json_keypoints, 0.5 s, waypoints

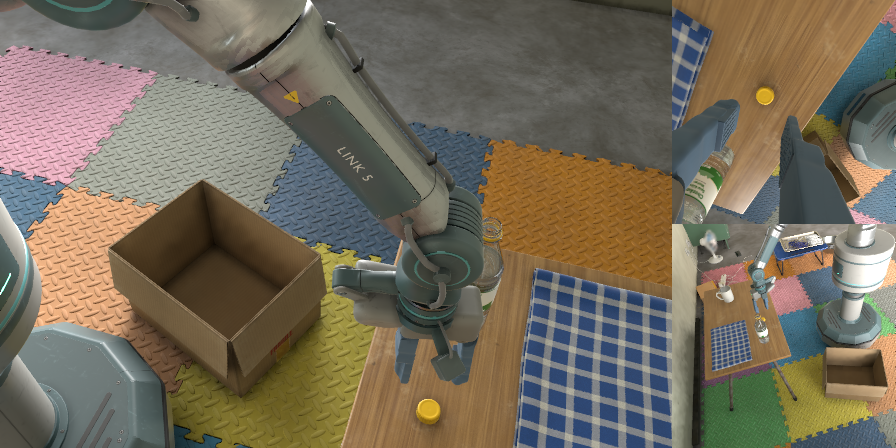R 664 100 625, -2 0 -100, -97 -24 2, 50. Camera 673 -296 1321, -17 64 -75, 96 28 2
{"arm": {"points": [666.6, 99.9, 745.4, 698.0, 108.3, 624.7, 630.1, 91.4, 626.1]}}

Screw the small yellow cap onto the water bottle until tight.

{"arm": {"points": [680.2, 94.9, 698.5, 711.0, 109.4, 578.2, 647.3, 80.5, 578.7]}}
